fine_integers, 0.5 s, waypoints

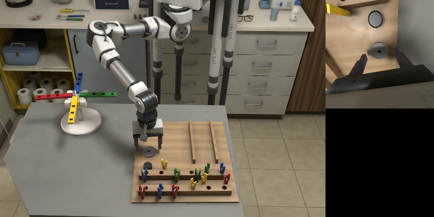R 710 103 42, -1 0 -100, 54 -84 -1, 76. Base. Camera 1532 569 1030, -69 -34 -64, -44 90 0
71047,10326,4238,-30103,-8832,137,7621,0,0,0

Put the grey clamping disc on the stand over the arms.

70991,10436,2104,-30189,-8851,151,5121,-9,10,0
